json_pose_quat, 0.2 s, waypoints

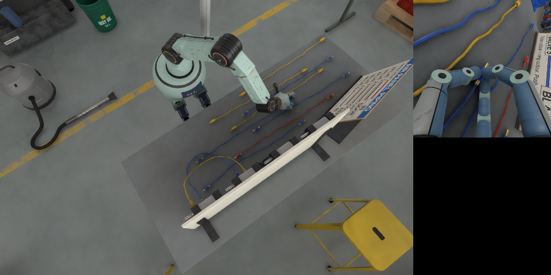R 462 402 864, -3 81 -58, 86 31 40, 7, tips 0 -10 143, 8 4 143, -10 11 145. Base. Camera 844 -285 2083, -35 13 -93, 54 84 -8
{"arm": {"position": [0.462, 0.402, 0.864], "rotation": [0.238, -0.439, -0.774, -0.390], "gripper": 0.007, "thumb": [0.000, -0.010, 0.143], "index": [0.008, 0.004, 0.143], "middle": [-0.010, 0.011, 0.145]}, "base": [0.000, 0.000, 0.000]}

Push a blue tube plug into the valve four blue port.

{"arm": {"position": [0.463, 0.402, 0.869], "rotation": [0.237, -0.439, -0.775, -0.388], "gripper": 0.000, "thumb": [0.000, -0.007, 0.143], "index": [0.005, 0.003, 0.142], "middle": [-0.004, 0.002, 0.141]}}
